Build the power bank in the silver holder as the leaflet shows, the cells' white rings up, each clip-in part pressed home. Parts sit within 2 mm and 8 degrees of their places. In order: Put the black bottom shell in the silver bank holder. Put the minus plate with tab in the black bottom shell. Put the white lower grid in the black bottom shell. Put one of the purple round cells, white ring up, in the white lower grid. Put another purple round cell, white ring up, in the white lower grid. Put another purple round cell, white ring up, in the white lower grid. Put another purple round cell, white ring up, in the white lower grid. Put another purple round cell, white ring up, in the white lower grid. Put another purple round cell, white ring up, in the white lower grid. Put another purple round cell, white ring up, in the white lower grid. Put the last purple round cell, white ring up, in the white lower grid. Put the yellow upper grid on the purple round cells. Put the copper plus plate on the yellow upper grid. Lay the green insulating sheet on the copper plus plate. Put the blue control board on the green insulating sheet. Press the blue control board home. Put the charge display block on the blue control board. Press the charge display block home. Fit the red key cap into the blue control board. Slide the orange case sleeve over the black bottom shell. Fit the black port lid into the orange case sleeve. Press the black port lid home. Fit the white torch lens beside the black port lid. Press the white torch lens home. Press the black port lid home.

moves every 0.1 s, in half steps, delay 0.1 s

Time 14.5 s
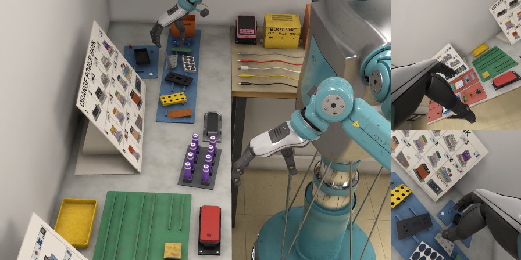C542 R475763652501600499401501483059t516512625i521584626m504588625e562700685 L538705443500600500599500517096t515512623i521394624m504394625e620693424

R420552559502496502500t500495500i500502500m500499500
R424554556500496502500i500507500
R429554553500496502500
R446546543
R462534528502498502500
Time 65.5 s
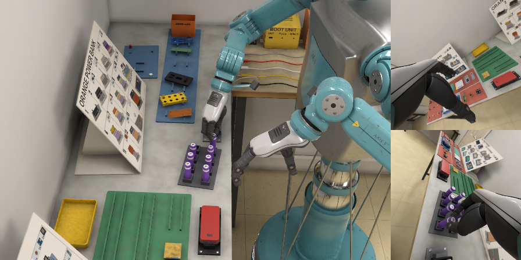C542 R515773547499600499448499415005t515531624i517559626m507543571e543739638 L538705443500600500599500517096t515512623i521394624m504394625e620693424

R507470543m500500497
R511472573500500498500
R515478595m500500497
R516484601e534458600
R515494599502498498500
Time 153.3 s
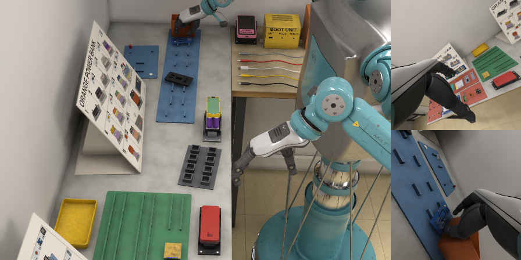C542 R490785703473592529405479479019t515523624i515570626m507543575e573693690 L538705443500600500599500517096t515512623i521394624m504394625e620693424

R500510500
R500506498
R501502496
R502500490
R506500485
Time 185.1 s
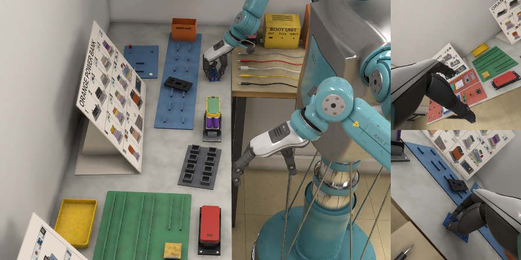C542 R518790642500600499401499486007t515531625i516561626m506544571e576695690 L538705443500600500599500517096t515512623i521394624m504394625e620693424

R484464472502502500500t501513496i501487496
R475456453t501514496i501486495m500500498
R468446436500502498500t501515495i502485494
R464440425500504500500t502516495i503484494m500500498
R467440418500504500500t502518494i503483494
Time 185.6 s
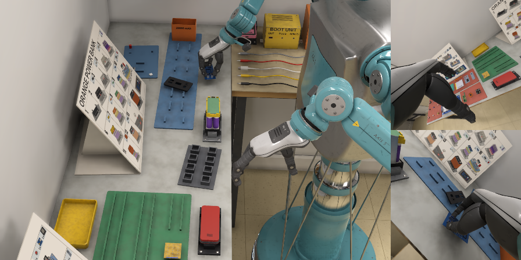C542 R512779630500600500401500487007t515531625i515561626m506544568e571699688 L538705443500600500599500517096t515512623i521394624m504394625e620693424

R474444411500504500500e438538467
R483448405500506500500t502520493i503482493m500500499
R489454403500506500500t502520493i503480493m500500498
R497462399500506500500t502521493i503479492
R503466398500508500500t502522492
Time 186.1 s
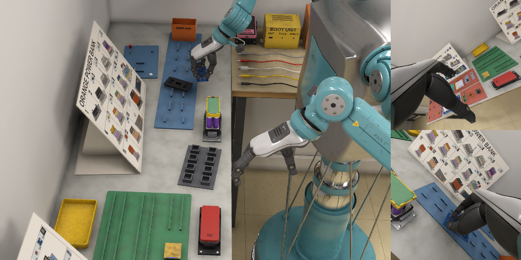C542 R507765606500600500400500492006t515531624i515561626m507544566e553711676 L538705443500600500599500517096t515512623i521394624m504394625e620693424

R512478397500508500500t502523492i504477491m500501499
R520490396500508500500t502524491i504476490m500501499e434548397
R527502401500508500500e445544395
R529508413500506500500e461540403
R526510433500504500500t508524491i492478490m500500499e476532425
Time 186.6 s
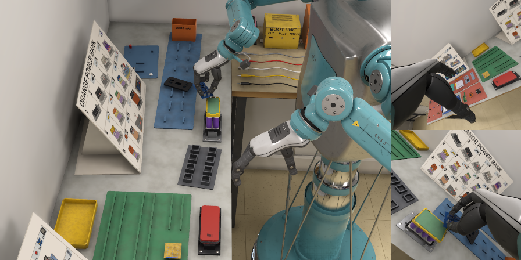C542 R512762579500600499400500499001t510534623i530556625m507545564e537724650 L538705443500600500599500517096t515512623i521394624m504394625e620693424

R518508457500504500500t514521492i490479490
R509504478
Rt517522492i500476489m500500499
Ri504478491
Rt503525491i504479491
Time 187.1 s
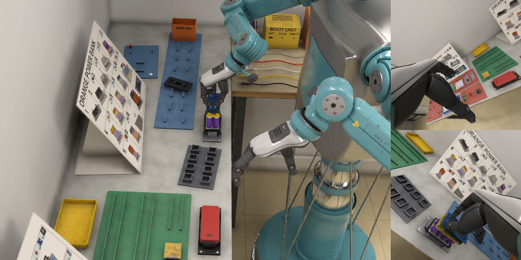C542 R515763571500600500400500502007t521531625i515560626m507545563e535727643 L538705443500600500599500517096t515512623i521394624m504394625e620693424

R500500500500498500500
R500500500502494500500t498524491i498475488
R498500500504488499500i502476489
R498500500504482499500
R498500500504480499500i505477491
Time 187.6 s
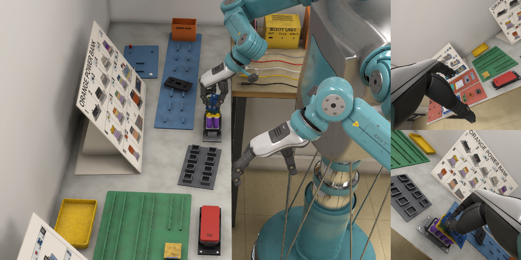C542 R515763571501600501400501495006t521532624i515561626m507545562e535726644 L538705443500600500599500517096t515512623i521394624m504394625e620693424

R498500500504482501500
R498500500504488501500
R500500500502494500500i491474487
R500500500t509522491i489475487
Rt513522492
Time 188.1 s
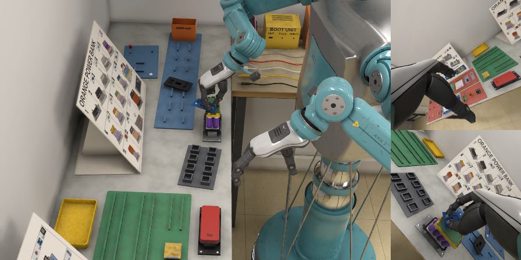C542 R514763571500600504401501484003t511534623i525559626m507545562e535724646 L538705443500600500599500517096t515512623i521394624m504394625e620693424

Rt514524491i499476489
Rt509524491i501479491
R500500500500506500500t502522493i502483494
R502500500498514500500t496518494i502485494
R502500498498522500500t495517495i503485495
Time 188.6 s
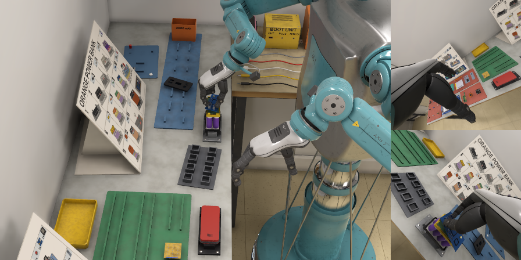C542 R514763571500600504401501487005t525532624i515560626m507545562e535725645 L538705443500600500599500517096t515512623i521394624m504394625e620693424

R502500498498526502500t494515495i502485495
R502500498496530503500
R504500499496534503500t496514496e498512472
R504502499498534502500i503484495e489498469
R503502495498532502500e465460471
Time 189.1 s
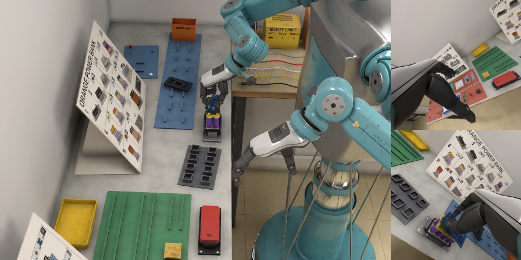C542 R515763571500600501401499514006t520532624i515562626m507545562e534728638 L538705443500600500599500517096t515512623i521394624m504394625e620693424

R503502495496530501500i502485495e453436473
R500500500498528502500e458434476
R500498502498522502500e474454478
R502498500500514500500e485472484
R500500500500508498500
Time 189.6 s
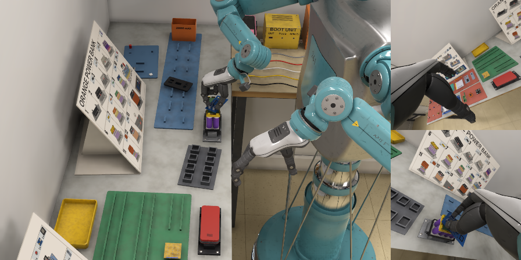C542 R515764570497600499407498537007t519531625i515561626m507545562e526715632 L538705443500600500599500517096t515512623i521394624m504394625e620693424

hold
R500500500500500500500t498514496
hold
R502500500500498500500
R500500500502494498500e494486503
